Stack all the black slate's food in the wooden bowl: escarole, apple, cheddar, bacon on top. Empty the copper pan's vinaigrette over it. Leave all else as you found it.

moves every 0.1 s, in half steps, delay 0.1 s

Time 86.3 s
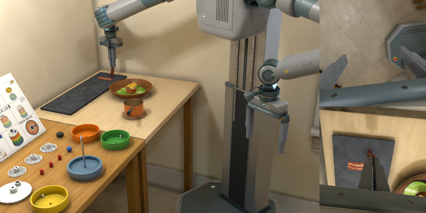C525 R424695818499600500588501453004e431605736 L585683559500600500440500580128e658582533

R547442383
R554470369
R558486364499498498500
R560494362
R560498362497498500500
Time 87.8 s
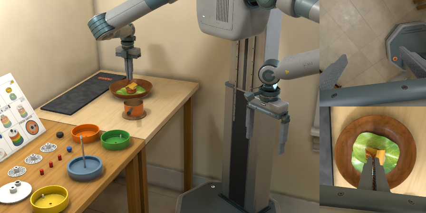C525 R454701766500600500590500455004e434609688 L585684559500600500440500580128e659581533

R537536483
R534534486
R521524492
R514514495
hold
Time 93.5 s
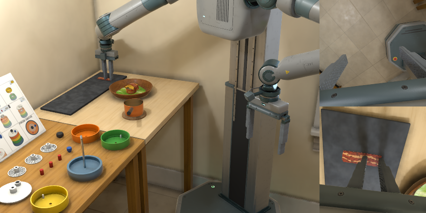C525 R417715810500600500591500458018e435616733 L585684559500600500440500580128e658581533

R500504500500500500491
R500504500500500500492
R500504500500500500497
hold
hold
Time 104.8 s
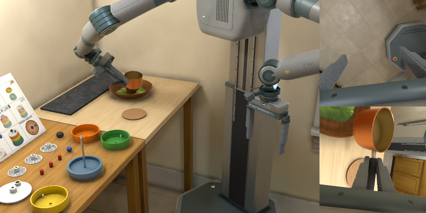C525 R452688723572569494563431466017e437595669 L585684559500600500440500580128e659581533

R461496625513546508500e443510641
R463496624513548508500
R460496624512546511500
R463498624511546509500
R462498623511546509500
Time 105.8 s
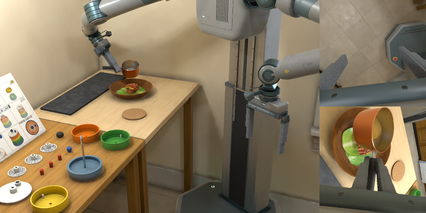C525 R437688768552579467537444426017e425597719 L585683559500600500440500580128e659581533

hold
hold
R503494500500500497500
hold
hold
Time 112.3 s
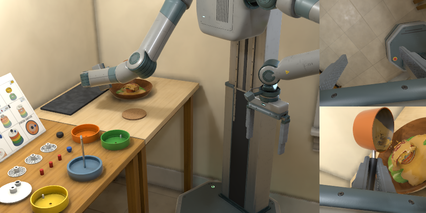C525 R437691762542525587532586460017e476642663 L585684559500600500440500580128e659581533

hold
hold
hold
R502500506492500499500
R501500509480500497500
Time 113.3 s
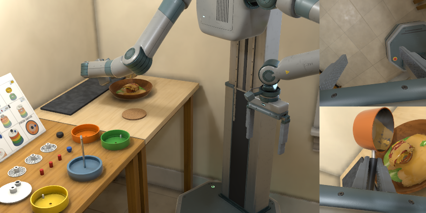C525 R437691765542546578534572440017e468633659 L585684559500600500440500580128e659581533

R499502516447500494500
R500502514447500494500
R500500514448500495500
R499498513448500495500e414430544
R500496510448500495500e413430554
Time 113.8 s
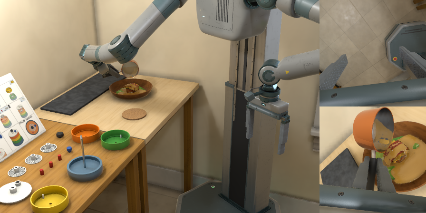C525 R437693767543570557536545418017e453620664 L585684559500600500440500580128e659581533

R500494510447500494500e414430566
R501494509447500494500e419434577
R501490509448500493500
R500488507448500495500
R499484506448500495500
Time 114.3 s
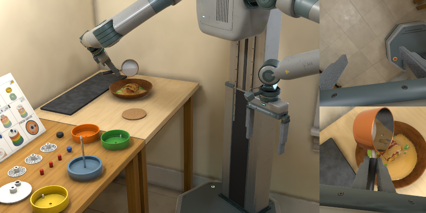C525 R437692769546584529536512408017e437607678 L585684559500600500440500580128e659581533

R501482504448500495500
R501480504447500494500
R502482503447500494500
R501484504447500494500
R503488500448500495500
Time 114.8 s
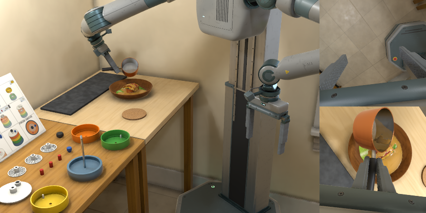C525 R437689770548587497536477410017e428599699 L585684559500600500440500580128e659581533

R504488492449496494500
R510490476451492493500e488486580
R519492447457480491500e494490529
R528492419465470488500
R537494393475460488500
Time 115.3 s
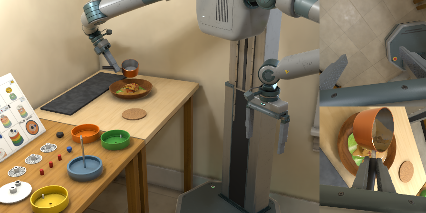C525 R439688764554579471541445427017e425596711 L585683559500600500440500580128e659581533

R543494377482454488500
R545494370486450488500e527498354
R547494369488448486500
R546496372488448486500
R545496373489450488500
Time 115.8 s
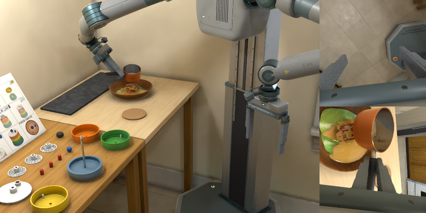C525 R446688741566573482556436447017e431596684 L585684559500600500440500580128e658581533

R545496373489450488500e564488352
R542496372489450488500e568484361
R542498372489448488500
R542498372488450489500
R540498373488450489500
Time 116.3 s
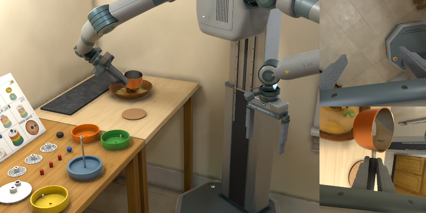C525 R454688716574567501565428474017e444593656 L585684559500600500440500580128e659581533

R540498373488450489500e596484386
R539498375489450488500e599482394
R539504375489450488500e600486405
R535526383490454490500e592504425
R531552395491458491500e576522449
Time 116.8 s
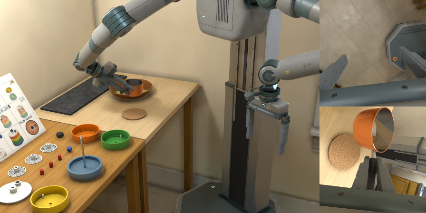C525 R461689691575563522564423503017e463591635 L586684559500600500440500580128e659581533

R521576429494472495500e548548481
R512590462e525562507
R505580487e505560521
R503562500e496546522
R501534504500500500500
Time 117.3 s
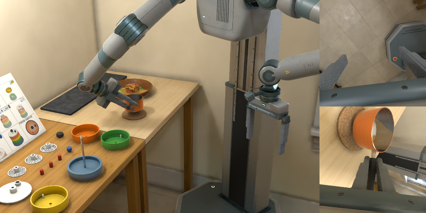C525 R465703679573561531560421515017e469601635 L585684559500600500440500580128e658581533

hold
R501502502
hold
hold
hold
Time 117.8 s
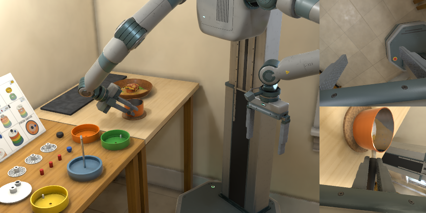C525 R465706679572561531560421515017e469602636 L586684559500600500440500580128e659581533

R500500503498500501533
hold
hold
hold
R500498503
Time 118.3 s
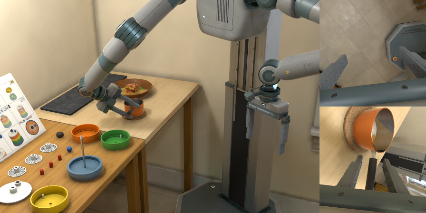C525 R465706679572562531560422516050e469602635 L586684559500600500440500580128e659581533

R486488498
R470472489
R446450479
R432428472
R430408474e471444501
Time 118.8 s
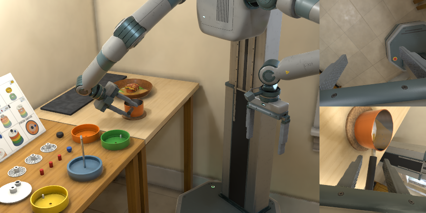C525 R460702677572562531560422516050e466599636 L586684559500600500440500580128e659581533

R435392475e478430493
R450384481e480424489
R460384484e488424486
R469398488
R477418492
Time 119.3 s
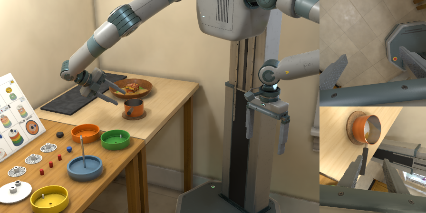C525 R448681672572562531560422516050e463584633 L586684559500600500440500580128e659581533

R485446496
hold
hold
hold
hold
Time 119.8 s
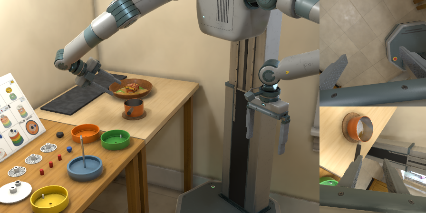C525 R446673671572562531560422516050e463580633 L585684559500600500440500580128e659581533

hold
hold
hold
hold
hold
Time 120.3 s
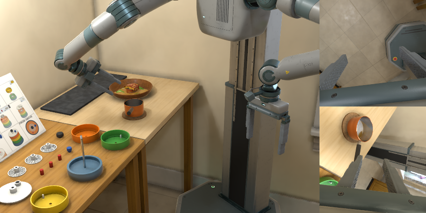C525 R446673671572562531560422516050e463580633 L586684559500600500440500580128e659581533

hold
hold
hold
hold
hold
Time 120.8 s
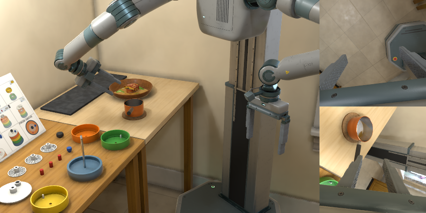C525 R446673671572562531560422516050e463580633 L586684559500600500440500580128e659581533

hold
hold
hold
hold
hold
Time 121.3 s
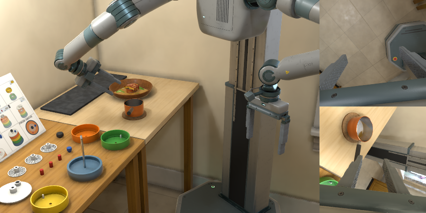C525 R446673671572562531560422516050e463580633 L586684559500600500440500580128e659581533

hold
hold
hold
hold
hold
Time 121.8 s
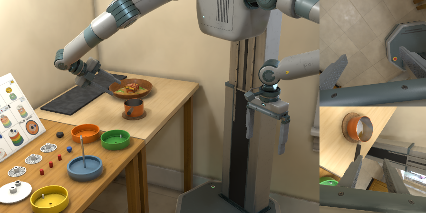C525 R446673671572562531560422516050e463580633 L586684559500600500440500580128e659581533

done
